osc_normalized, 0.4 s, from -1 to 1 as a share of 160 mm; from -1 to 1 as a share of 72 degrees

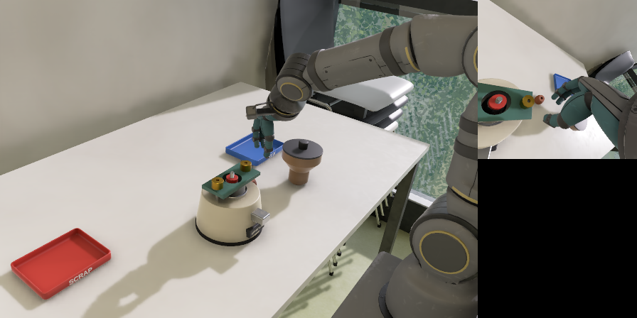R 453 -88 901, -1 1 -100, 79 -62 -1, 30, tips 13 18 104, 20 61 105, 5 61 105. Base. Camera 27 594 1334, 50 -71 -50, -79 -61 6

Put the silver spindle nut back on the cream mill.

[0.149, -0.073, -0.150, -0.002, -0.002, 0.355, 0.26, 0.000, 0.000, 0.000, 0.000, 0.000, 0.000, 0.000, 0.000, 0.000, 0.000, 0.000, 0.000]
